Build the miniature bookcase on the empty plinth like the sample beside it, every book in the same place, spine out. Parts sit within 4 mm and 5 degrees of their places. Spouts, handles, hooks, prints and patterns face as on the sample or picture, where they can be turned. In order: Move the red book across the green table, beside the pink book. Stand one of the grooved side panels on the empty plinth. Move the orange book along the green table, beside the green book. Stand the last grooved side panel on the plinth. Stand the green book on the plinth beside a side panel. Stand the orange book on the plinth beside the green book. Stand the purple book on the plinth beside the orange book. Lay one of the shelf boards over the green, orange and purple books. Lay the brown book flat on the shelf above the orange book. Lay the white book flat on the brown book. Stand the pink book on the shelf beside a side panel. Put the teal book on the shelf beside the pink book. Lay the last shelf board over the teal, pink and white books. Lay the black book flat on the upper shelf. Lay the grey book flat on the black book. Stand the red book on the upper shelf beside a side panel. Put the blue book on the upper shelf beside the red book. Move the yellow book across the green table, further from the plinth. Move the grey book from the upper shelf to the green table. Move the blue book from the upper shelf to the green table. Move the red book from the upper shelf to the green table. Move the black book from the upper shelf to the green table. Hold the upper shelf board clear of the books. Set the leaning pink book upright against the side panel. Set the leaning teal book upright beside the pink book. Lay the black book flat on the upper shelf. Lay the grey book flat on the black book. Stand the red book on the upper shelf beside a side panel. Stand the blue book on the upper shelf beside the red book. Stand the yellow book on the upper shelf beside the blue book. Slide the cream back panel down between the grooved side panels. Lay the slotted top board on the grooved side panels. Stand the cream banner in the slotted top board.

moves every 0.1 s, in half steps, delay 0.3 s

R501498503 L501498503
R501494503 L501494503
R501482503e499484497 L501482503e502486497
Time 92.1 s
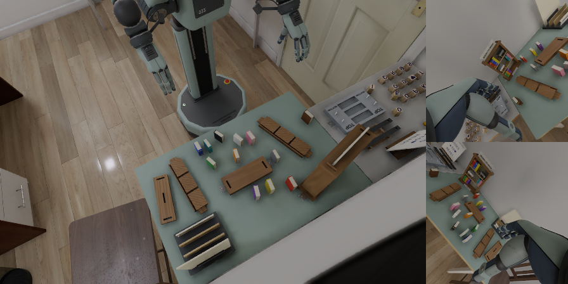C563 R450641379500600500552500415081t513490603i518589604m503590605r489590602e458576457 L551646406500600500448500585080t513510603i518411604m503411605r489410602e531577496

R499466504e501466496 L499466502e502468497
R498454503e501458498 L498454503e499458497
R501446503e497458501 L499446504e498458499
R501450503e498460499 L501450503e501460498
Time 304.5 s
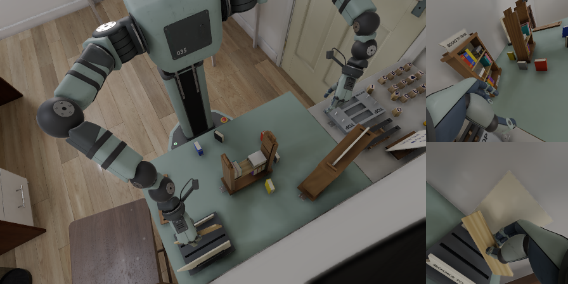C563 R469692270520598494534487407001t513531604i520545605m505544606r491534548e400606324 L588687379470595505514500599037t513495604i513427605m505464562r492466556e583617460

R488508572540534453500
R492524577542536458500
R498538582542536461500
R502548584542536466500
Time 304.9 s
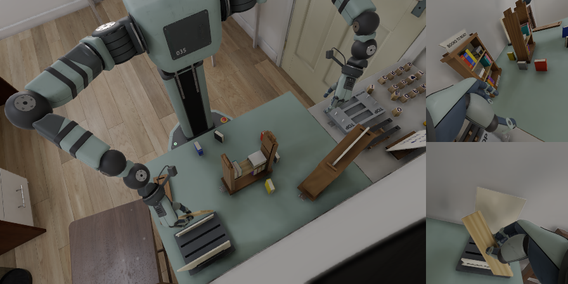C563 R465684283559580508510503401001t513531604i520545605m505544606r491535547e379610332 L588687379470595504514500599037t513495604i513427605m505464562r492466556e583617460

R506548584542536467500
R512546587544540466500
R519538586544542466500
R525526583541544467500
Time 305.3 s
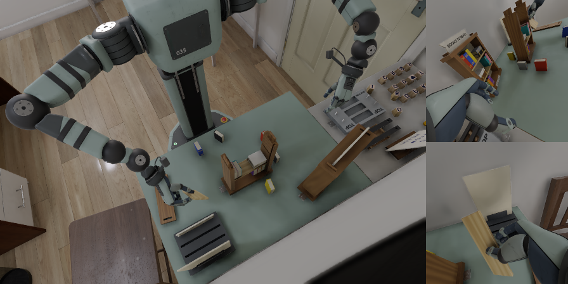C563 R466691300582556511489535407001t513531604i520545605m505544606r491536547e372617336 L588687379470595505514500599037t513495604i513427605m505464562r492466556e583617460

R532512577541546467500t500514494r500501500
R541498573541548469500e548556482
R548484568537550472500
R555468564535552471500
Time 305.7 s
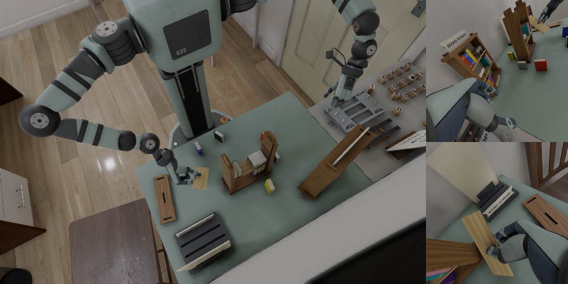C563 R470699318595531496475567430001t513531604i520545605m505544606r491536547e375626334 L588687379470595505514500599037t513495604i513427605m505464562r492466556e583617460

R561456556534552473500e607554472
R566446554535556475500e640536468
R567442550532554476500e643528484
R563446544530550477500
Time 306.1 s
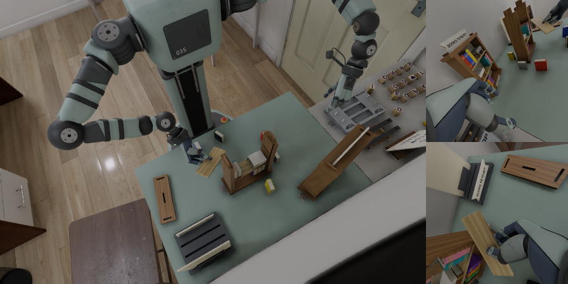C563 R481695332593514466473589463001t513531604i520545605m505544606r491537547e388639330 L588687379470595505514500599037t513495604i513427605m505464562r492466556e583617460

R555456533526544480500
R545470514519534485500
R532488499512522490500
R520502488
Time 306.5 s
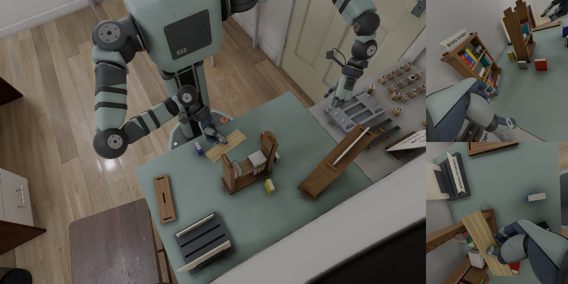C563 R495683342575511435483599498001t513531604i520545605m505544606r491537547e417646326 L588688379470595505514500599037t513495604i513427605m505464562r492466556e583617460

R510506485501502498500
R502502492500500500500
R496500498
hold
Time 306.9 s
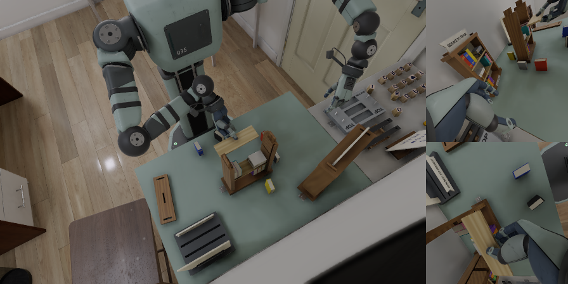C563 R503680343564513424492599510001t513531604i520545605m505544606r491537547e428651330 L588687379470595504514500599037t513495604i513427605m505464562r492466556e583617460

hold
hold
Rt500514495r500498500
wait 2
Rr500499501
Rr500499501
Rr500499501
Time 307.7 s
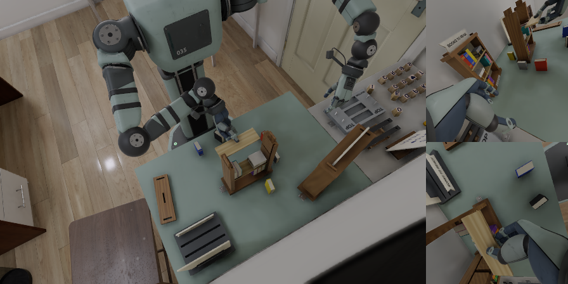C563 R504680341564513424492599510001t512531604i520545605m505544606r491535547e427653330 L588687379470595505514500599037t513495604i513427605m505464562r492466556e583617460

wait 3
R500500500497500501500
R503502499495500504500
R504502497495500506500
R502502496494500504500
hold
hold
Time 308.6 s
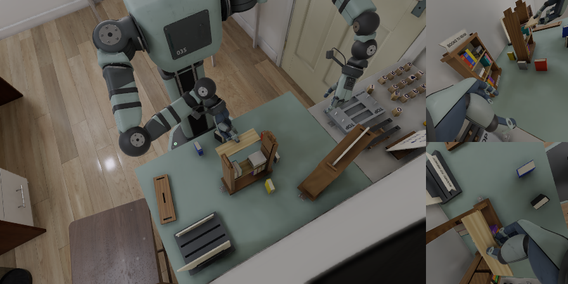C563 R504681341563513424490599509001t512531604i520545605m505544606r491534548e428653330 L588687379470595505514500599037t513495604i513427605m505464562r492466556e583617460

hold
hold
hold
R501498498
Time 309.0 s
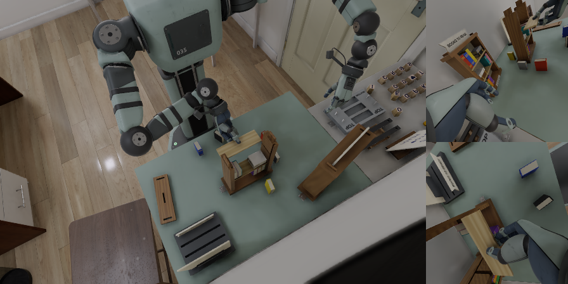C563 R505681340563512423488599506001t512531604i520545605m505544606r491534548e430652330 L588687379470595505514500599037t513495604i513427605m505464562r492466556e583617460

R502498496
hold
R498500499
R499500497
R500498496
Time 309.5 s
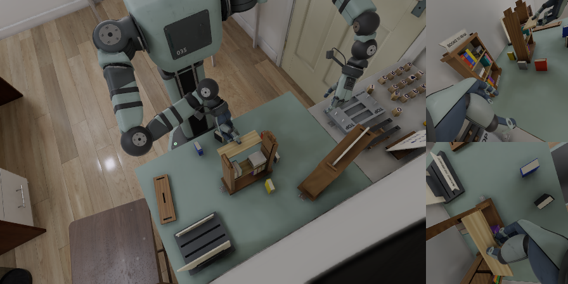C563 R506681339563512423488599506001t512531604i520545605m505544606r491534548e429652331 L588687379470595504514500599037t513495604i513427605m505464562r492466556e583617460

R502498492
R503500490
R502500492
R501498494
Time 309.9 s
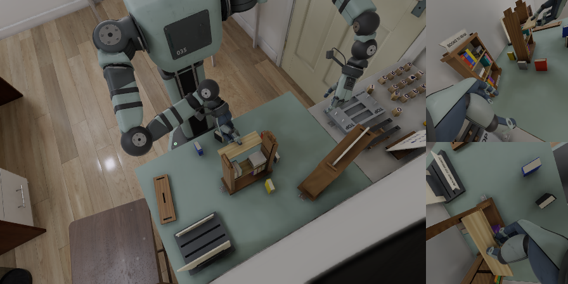C563 R506681339563512423488599506001t512531604i520545605m505544606r491534548e429653331 L588687379470595504514500599037t513495604i513427605m505464562r492466556e583617460

hold
hold
hold
hold
